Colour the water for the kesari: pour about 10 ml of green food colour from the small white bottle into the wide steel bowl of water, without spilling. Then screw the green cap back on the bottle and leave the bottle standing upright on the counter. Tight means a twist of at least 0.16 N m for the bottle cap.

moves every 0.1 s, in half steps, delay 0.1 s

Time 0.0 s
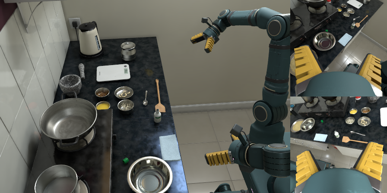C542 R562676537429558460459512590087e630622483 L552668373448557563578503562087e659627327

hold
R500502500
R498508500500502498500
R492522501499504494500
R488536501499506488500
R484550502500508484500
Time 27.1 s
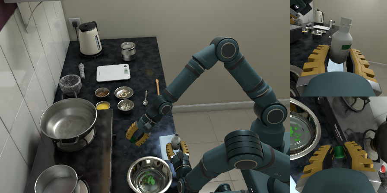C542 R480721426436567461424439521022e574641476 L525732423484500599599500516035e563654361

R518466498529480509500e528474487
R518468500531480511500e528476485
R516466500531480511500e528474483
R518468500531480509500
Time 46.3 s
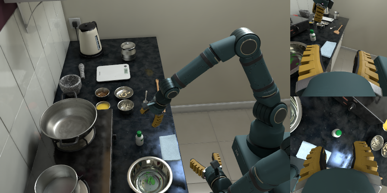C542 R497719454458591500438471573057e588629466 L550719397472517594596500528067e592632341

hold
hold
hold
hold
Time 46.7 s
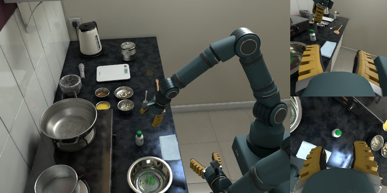C542 R497719454458591500438471573057e588629466 L550719397472517594596500528067e592632341

hold
hold
hold
hold
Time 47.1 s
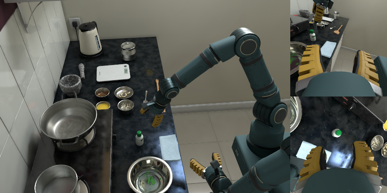C542 R497719454458591500438471573057e588629466 L550719397472517594596500528067e592632341

hold
hold
hold
hold
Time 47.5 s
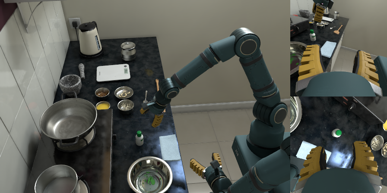C542 R497719454458591500438471573057e588629466 L550719397472517594596500528067e592632341

done
